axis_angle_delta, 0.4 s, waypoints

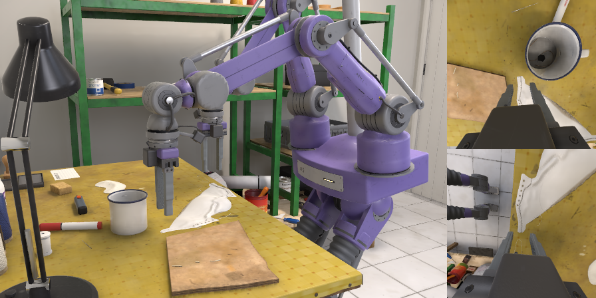R 379 -54 58, 0 0 -100, 100 3 0, 36. L 611 211 60, 1 0 -100, 7 -100 0, 36. Camera 860 1038 384, -42 -88 -22, -90 43 0

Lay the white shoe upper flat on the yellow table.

right position: 0.1 0.2 -4.7; rotation: 0.07 -0.04 1.00 1.9
left position: -0.1 0.1 -4.9; rotation: 0.03 0.02 1.00 1.8
